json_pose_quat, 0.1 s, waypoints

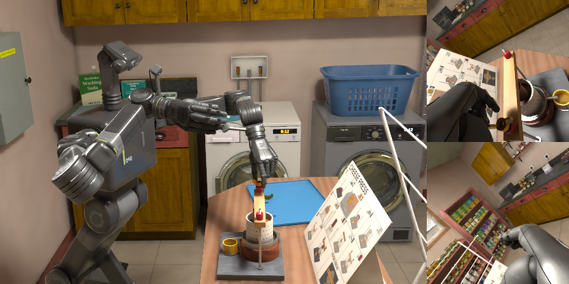R 475 -161 524, 80 57 -16, 59 -81 4, 96, tips 15 -12 123, 21 106 124, 4 106 125, -13 107 122, -28 104 102. L 502 77 229, -1 -1 -100, -71 71 0, 31, tips 15 -15 124, 15 -79 125, 6 -43 73, -10 -41 63, -22 -40 57. Base. Camera 1035 -1310 874, -42 85 -32, 90 44 -3
{"right": {"position": [0.475, -0.161, 0.524], "rotation": [0.187, -0.720, -0.245, -0.622], "gripper": 0.096, "thumb": [0.015, -0.012, 0.123], "index": [0.021, 0.106, 0.124], "middle": [0.004, 0.106, 0.125], "ring": [-0.013, 0.107, 0.122], "little": [-0.028, 0.104, 0.102]}, "left": {"position": [0.502, 0.077, 0.229], "rotation": [0.005, 0.382, -0.924, 0.004], "gripper": 0.031, "thumb": [0.015, -0.015, 0.124], "index": [0.015, -0.079, 0.125], "middle": [0.006, -0.043, 0.073], "ring": [-0.010, -0.041, 0.063], "little": [-0.022, -0.040, 0.057]}, "base": [0.000, 0.000, 0.000]}

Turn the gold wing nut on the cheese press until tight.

{"right": {"position": [0.476, -0.161, 0.524], "rotation": [0.187, -0.719, -0.246, -0.623]}, "left": {"position": [0.494, 0.079, 0.234], "rotation": [-0.001, 0.382, -0.924, 0.002], "gripper": 0.032, "middle": [0.006, -0.043, 0.074], "ring": [-0.010, -0.041, 0.066], "little": [-0.021, -0.040, 0.059]}}
